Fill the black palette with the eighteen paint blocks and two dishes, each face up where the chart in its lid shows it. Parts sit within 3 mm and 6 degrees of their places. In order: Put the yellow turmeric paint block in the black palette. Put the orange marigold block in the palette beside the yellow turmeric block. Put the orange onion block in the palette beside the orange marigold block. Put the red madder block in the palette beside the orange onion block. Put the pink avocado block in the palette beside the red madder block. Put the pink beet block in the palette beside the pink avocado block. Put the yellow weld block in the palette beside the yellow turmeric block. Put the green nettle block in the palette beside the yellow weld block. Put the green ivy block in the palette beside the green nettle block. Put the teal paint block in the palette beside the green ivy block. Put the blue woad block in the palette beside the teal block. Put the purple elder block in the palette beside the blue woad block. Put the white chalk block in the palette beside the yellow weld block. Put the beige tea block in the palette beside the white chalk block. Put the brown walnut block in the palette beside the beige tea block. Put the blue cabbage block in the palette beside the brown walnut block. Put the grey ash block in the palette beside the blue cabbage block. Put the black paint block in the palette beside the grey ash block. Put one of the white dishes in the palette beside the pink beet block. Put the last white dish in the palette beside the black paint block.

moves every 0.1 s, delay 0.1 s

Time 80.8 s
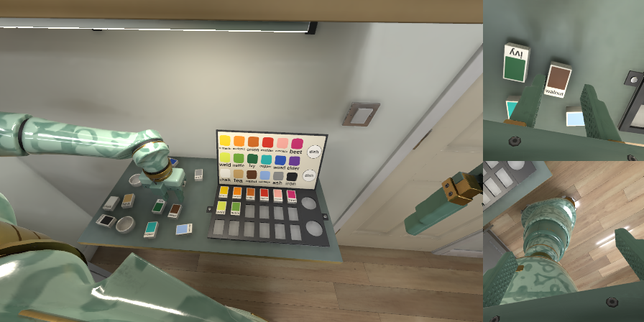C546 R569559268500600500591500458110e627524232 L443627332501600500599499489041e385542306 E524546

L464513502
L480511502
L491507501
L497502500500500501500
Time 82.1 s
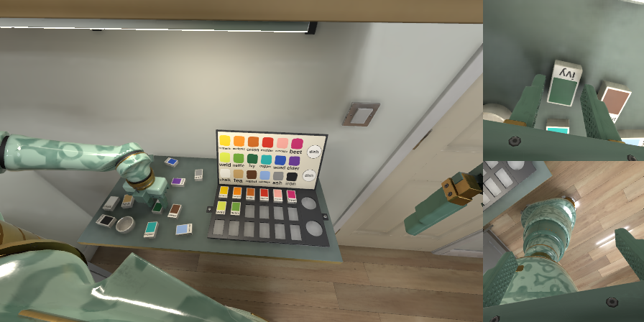C546 R569559268500600500591500458110e627524232 L430638333500600500599500488041e379544298 E524546

hold
hold
L500500499500500500460
hold
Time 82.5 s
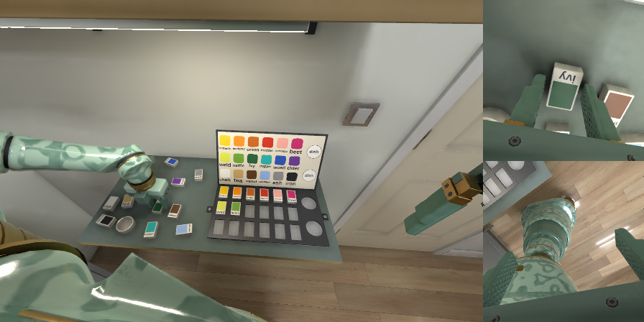C546 R569559268500600500591500458110e627524232 L430639333500600500599500488041e379545299 E524546

hold
hold
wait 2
L500493500
L500485500500499500500
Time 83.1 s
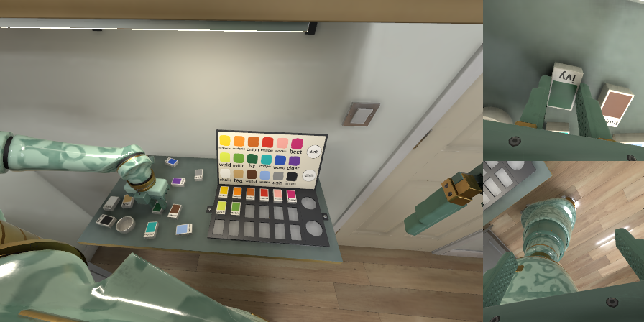C546 R569559268500600500591500458110e627524232 L430639332500600500599500488029e379545299 E524546

L503476500500495500500
L507472500500490500500
L516478500500478501500
L525486499500465500500
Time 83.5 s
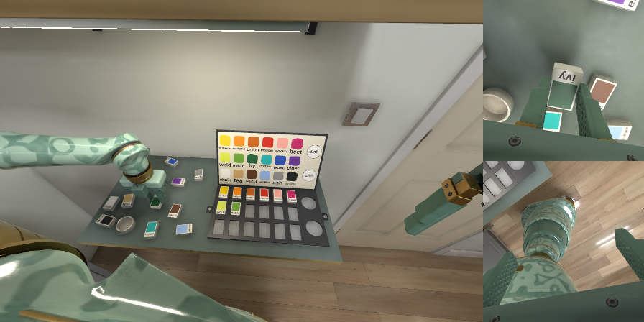C546 R569559268500600500591500458110e627524232 L432629333500600500600500499029e377544296 E524546

L535493498500456500500
L541498497500452500500
L543500497500452500500
L544500497500451499500
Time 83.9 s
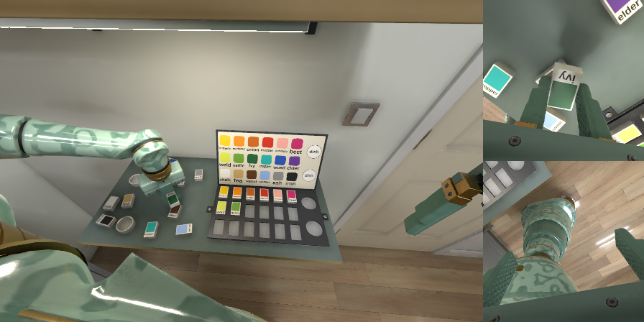C546 R569559268500600500591499458110e627524232 L447627331499600500580501559029e384543306 E524546

L544500497500451499500
L544500497500450499500
L544499498500450499500
L543499498500451500500e535509523
